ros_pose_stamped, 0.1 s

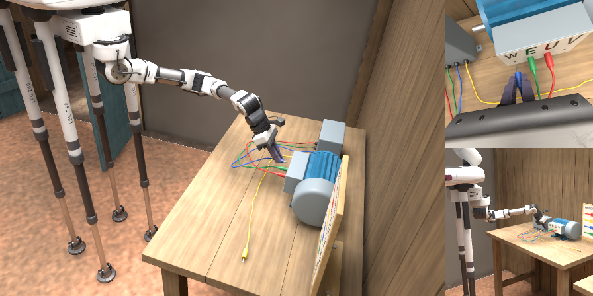R 836 196 101, 56 14 -82, 25 -97 1, 12. Base. Camera 1220 -712 795, -47 68 -57, 81 59 3
pose: {position: {x: 0.8356, y: 0.1963, z: 0.1011}, orientation: {x: -0.946, y: -0.120, z: -0.300, w: 0.033}}
gripper: {position: 0.0121}
base: {forward: 0.0000, left: 0.0000, turn_left: 0.000}

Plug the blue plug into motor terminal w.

pose: {position: {x: 0.8378, y: 0.1976, z: 0.0943}, orientation: {x: -0.944, y: -0.125, z: -0.302, w: 0.038}}
gripper: {position: 0.0001}
base: {forward: 0.0002, left: 0.0000, turn_left: 0.000}
